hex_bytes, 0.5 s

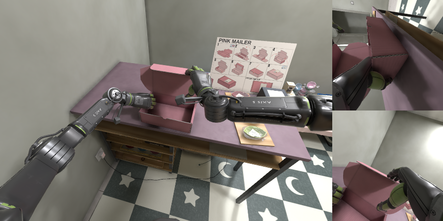R 90 354 508, -23 70 67, 6 -68 73, 87, tips 15 -4 125, 21 97 125, 4 99 125, -13 99 121, -27 95 107. L -98 541 587, 14 69 71, -98 0 19, 4, tips 16 -42 124, 21 -60 124, 4 -62 124, -12 -63 122, -27 -63 109. Base. Head 3 46. Camera 1369, 0 71 71, 100 0 0

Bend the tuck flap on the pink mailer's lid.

5676616989DD7757FE1C68008008008008008008037EE7FE8008008008008008007B16F7858800800800FFF800800800800800800800800800800800800800800800800800800800800
